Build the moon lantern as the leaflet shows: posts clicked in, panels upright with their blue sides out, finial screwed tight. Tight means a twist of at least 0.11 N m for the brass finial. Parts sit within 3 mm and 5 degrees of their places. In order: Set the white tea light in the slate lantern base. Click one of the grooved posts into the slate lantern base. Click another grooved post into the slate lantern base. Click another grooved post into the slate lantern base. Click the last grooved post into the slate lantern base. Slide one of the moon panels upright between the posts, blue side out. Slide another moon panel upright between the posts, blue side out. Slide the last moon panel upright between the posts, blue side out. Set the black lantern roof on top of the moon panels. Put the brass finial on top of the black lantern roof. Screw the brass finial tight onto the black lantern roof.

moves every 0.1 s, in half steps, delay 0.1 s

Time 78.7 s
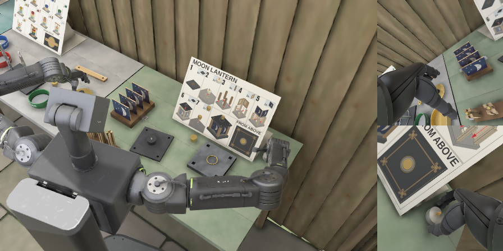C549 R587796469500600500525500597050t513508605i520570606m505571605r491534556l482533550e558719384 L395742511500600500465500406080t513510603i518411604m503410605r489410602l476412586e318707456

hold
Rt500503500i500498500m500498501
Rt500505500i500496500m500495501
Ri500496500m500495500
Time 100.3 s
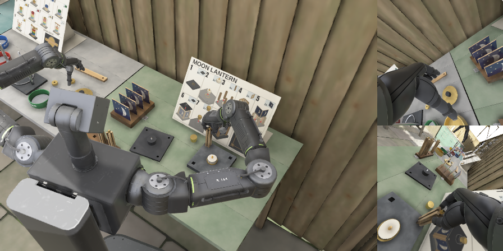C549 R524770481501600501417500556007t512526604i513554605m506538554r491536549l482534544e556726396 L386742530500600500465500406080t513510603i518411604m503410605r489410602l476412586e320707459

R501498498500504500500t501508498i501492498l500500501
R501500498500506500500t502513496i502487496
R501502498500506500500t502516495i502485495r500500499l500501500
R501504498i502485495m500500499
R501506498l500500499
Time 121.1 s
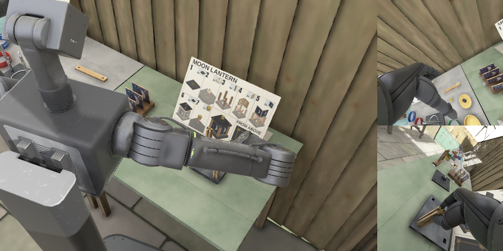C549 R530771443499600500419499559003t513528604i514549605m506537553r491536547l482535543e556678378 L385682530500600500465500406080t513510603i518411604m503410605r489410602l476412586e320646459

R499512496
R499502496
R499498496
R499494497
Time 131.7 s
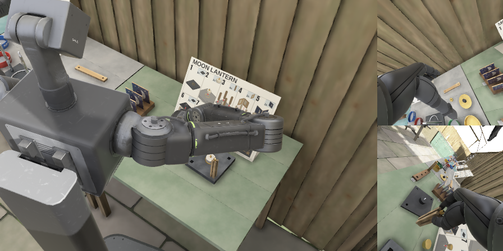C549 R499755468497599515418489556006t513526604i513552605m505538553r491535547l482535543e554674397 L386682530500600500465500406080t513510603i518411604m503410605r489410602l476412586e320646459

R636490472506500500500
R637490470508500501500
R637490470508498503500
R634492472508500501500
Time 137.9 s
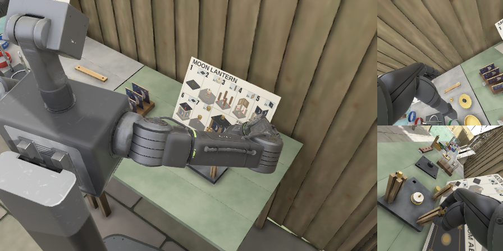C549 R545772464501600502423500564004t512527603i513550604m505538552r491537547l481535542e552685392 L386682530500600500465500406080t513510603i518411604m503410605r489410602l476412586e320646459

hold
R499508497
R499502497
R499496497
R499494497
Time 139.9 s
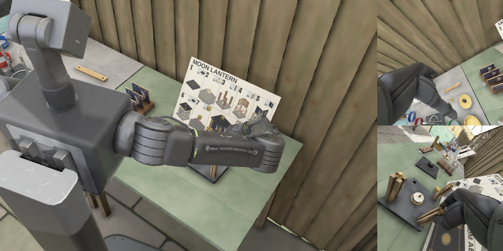C549 R545771464501600501423500564003t512528603i513551605m505538552r491537547l481535542e552685392 L386682530500600500465500406061t513511603i513411604m505463563r491466558l482468552e320646459

L497504495500504500500t500495501i500506501r500500498l501499497
R499498497 L499512491500508500500t500489501i500511501
Rt502517494i503483493 L498526487500518500500t500488501i500511501l500499498
Rt499500500i500499500 L499540483500526500500t500487500i500512500
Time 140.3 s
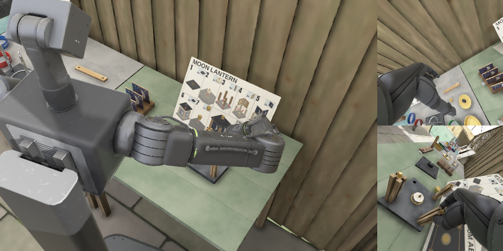C549 R545771464501600501423500564004t512528603i514551605m505538552r491537547l481535542e552685392 L386684529500600500461500408046t513501605i513422605m505463563r491466556l482467550e320647458

Rt500499500i500501500 L501554479502536501500t500488500i500513500
Rt500499500i500502500 L500562475500542500500t500488500i500512500
R499500497t500499499i500501499 L501568473500544500500t500498500i500501500
Rt500498499i500501499 L501570473500546500500t500490499i500509499m500500499r500500499l500500499
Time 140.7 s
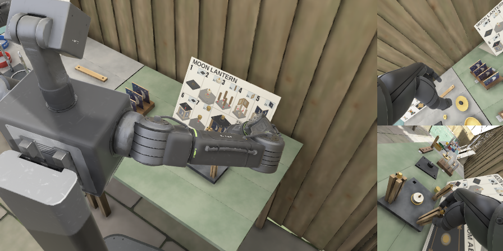C549 R545771464501600501423500564009t512525604i514555605m505538552r491537547l481535542e552685392 L386694526500600500441500419027t513488605i513434605m505463563r491466556l482467550e317652456

Rt500494500i499504500m500499504r500498503l501499503 L503570472500546500500t500501500i500502500m499500500r501500500l500501500
Rt501494501i499506500m500498506r500499503 L501568471500546500500t500497500i500505500r501500500l500501500
Rt501496501i499504500m500498506r500499503l501499505 L501568471500546500500t500496500i500504500r500500501l501500500
Rt501499501i500501501m500500505r500497503l500499503 L501570473500546500500t501481496i502518495m500500498r499500498l500499499
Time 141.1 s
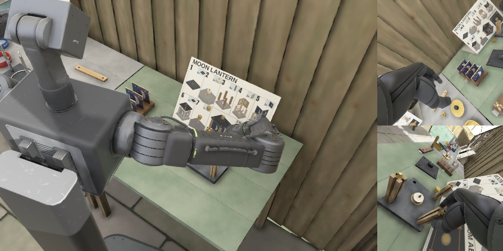C549 R545771464501600501423500564016t512519604i513560605m505536558r492535550l482534546e552685392 L387706521500600500421500439021t513485604i513439605m505463562r492466555l482468550e316655455

Rm500501504r500498504 L503570473500546500500t500497500i499500500m501500500r499500500l500499500
Ri500499500m500500502l500500501 L503570473500546500500i499495501
R501488498m500500502r500500502l501500501 L503568472500546500500r500500501l500500501
R499472497m500500502r500500502l501500501 L501568473501546498500
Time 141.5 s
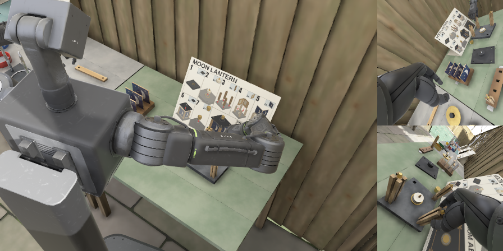C549 R545771464501600501423500564015t513519605i513559605m505536561r492533553l482533548e552685392 L387718517500600500407500462017t513481604i513440605m506463562r491466555l482467550e318656456

R499450497t500499500i500502500l500500501 L501568471500546500500
R499432497l500500502e516458484 L501570471500546500500
R499428497t500498500 L501570471500546500500
R501438498 L503570473500548500500
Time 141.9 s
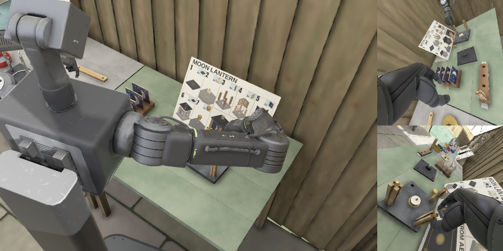C549 R545761464501600501423500564017t512518605i513561605m505536562r492533555l482533550e555678388 L388730513500600500401500489018t513482604i513439605m506463562r491466555l482467550e320657461

R503452499499496502500 L503568473500548500500
R506464500499492502500 L503570473500546500500
R511464504499486502500 L503568472502546501500
R520458505499478502500 L503568472502546501500
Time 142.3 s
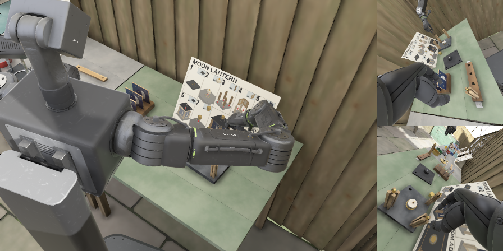C549 R546754465501600501421500561018t512517605i513561605m505536562r492533555l482533550e556675387 L388743508500600500401500517018t513482604i513439605m506463562r491466555l482467550e325660467

R525448506500472500500 L501568471500546500500
R531438508500466500500 L501570473500546500500
R531438508497464501500 L502566475500544500500
R529440508497468501500 L501558477500540500500
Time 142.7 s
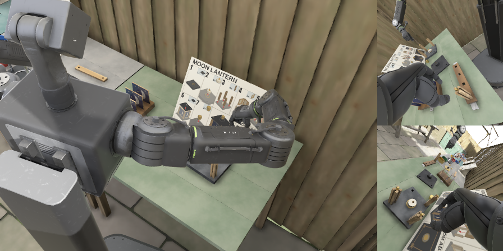C549 R551744466500600501411500545018t512517605i513561605m505536562r492533555l482533550e556674391 L389755504500600500410500543018t513482604i513439605m506463562r491466555l482467550e331665472

R521452505497474501500 L503546480500532500500
R516464503498480499500 L501534484500524500500
R510478501 L500522487502514501500
R504488499500494500500
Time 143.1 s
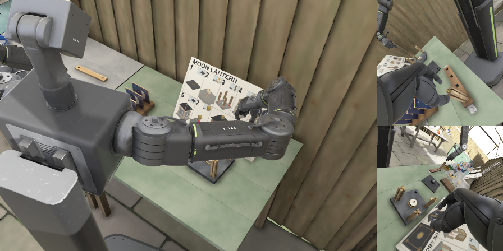C549 R555738467500600500406500533018t512517605i513561605m505536562r492533555l482533550e555672395 L389762501500600500418500557018t513482604i513439605m506463562r491466555l482467550e335669475

hold
hold
hold
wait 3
L498510499
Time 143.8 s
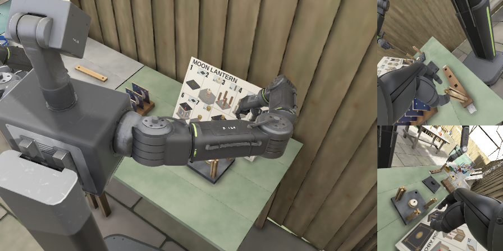C549 R555737467499600500405499533018t512517605i513561605m505536562r492533555l482533550e555672395 L389762501500600500418500558018t513482604i513439605m506463562r491466555l482467550e335669475

L500522500
L500534500498502499500
L500540500
L501538498
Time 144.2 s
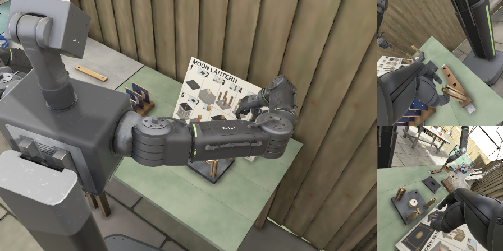C549 R555737467499600500405499533018t512517605i513561605m505536562r492533555l482533550e555672395 L389767501500600499419501558018t513482604i513439605m506463562r491466555l482467550e338673476

L499530497
L499516497
hold
hold
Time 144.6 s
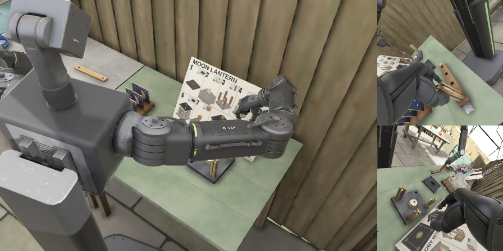C549 R555737467499600500405499533018t512517605i513561605m505536562r492533555l482533550e555672395 L389771501500600499419501558018t513482604i513439605m506463562r491466555l482467550e339675477

Lt500496500i500503500
Lt500494500i500505500
Li500505500
Lt500495500i500505500
Lt500496500i500505500
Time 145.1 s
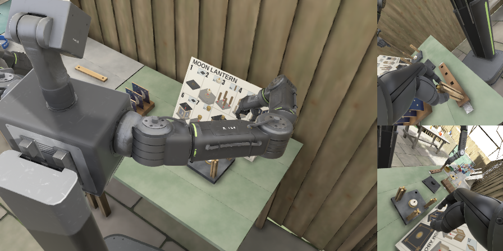C549 R555737467499600500405499533018t512517605i513561605m505536562r492533555l482533550e555672395 L389771501500600499419501558010t513477604i513443605m506463562r491466555l482467550e339675477

Lt500496500i501505500
Lt500499500i500502500
Lt500495498i501506498m500500499r500500499l501500499
Lt501490496i502511496m500500497r500500497l501500498
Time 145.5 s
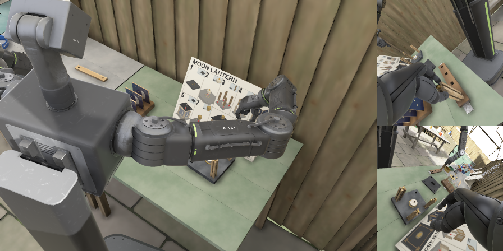C549 R555737467499600500405499533018t512517605i513561605m505536562r492533555l482533550e555672395 L389771501500600499419501558008t513475605i513446606m506463562r491466555l482467550e339675477

Lt501486495i502513495
Lm500500497l501500498
Lm500500497r500500498l500500498
L501496498t501491498i501507498r500500498
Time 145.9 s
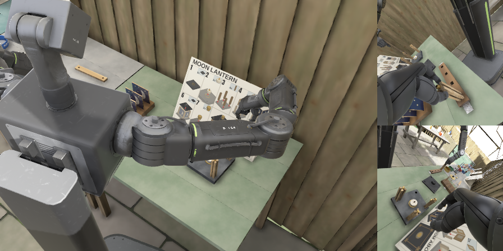C549 R555737467499600500405499533018t512517605i513561605m505536562r492533555l482533550e555672395 L389771501500600499419501558006t513474604i513447605m506463559r492466553l483467548e339675477

L503480497t501494499i501505499m500500497r500500498l500500498
L510464495r500500498
L539458484501500496500m500500498r500499498l500499498
L574462470502500494500
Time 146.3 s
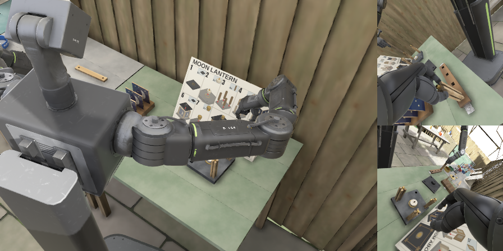C549 R555737467499600500405499533018t512517605i513561605m505536562r492533555l482533550e555672395 L390768501500600500419500558007t513474604i513446605m506463556r492467550l482467546e338673476

L603466459501500492500
L619468454501502492500e532494524
L626470452501502492500i501507498r500499499e548494533
L627470450501500492500t500492498i501509498m500499499e555494536
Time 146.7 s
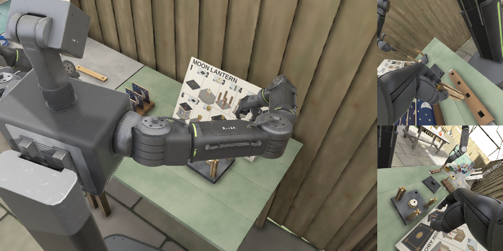C549 R555737467499600500405499533018t512517605i513561605m505536562r492533555l482533550e555672395 L411762494505600501419503559007t513474604i513446605m506463555r492465549l482466544e342672480

L627472448501500490500t500490497i501510497r500499499l500499499e564496536
L627476448501500490500t501489497i502511497m500499499r500499499
L627480448501502490500t501487496i502513496m500500499
L627486448501502490500t502486495i502514495r500499499l500500499
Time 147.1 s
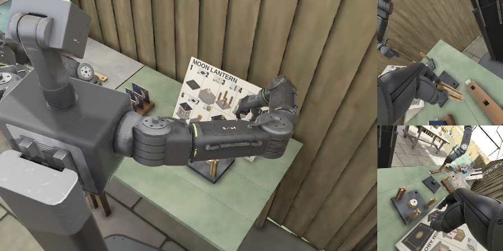C549 R555737467499600500405499533018t512517605i513561605m505536562r492533555l482533550e555672395 L430758486509600501419506559007t513474604i513447605m506462554r492464548l482465544e354671486

L629490449501502490500e602510530
L630496447501502490500e609508526
L630502447501502490500e614512520
R497498497 L629506449501502490500e617518510
